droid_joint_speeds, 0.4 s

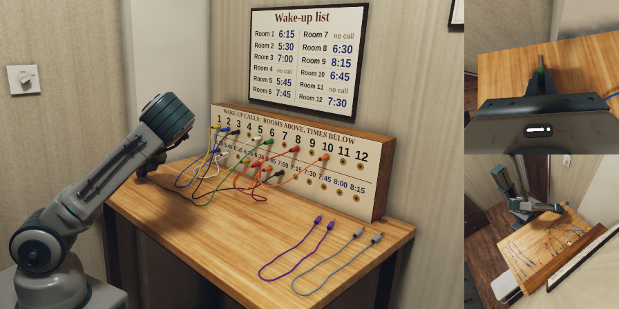R joints 56 46 82 117 -27 29 -34, 539 158 26, 25 59 -76, 92 -39 0, 12. Torso joints 305. Camera -378 -719 497, 83 47 -31, 49 -87 2

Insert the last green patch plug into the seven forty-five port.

[0.83, -0.33, 0.46, 0.29, 0.20, -0.07, 0.24, 1.00, 0.000]
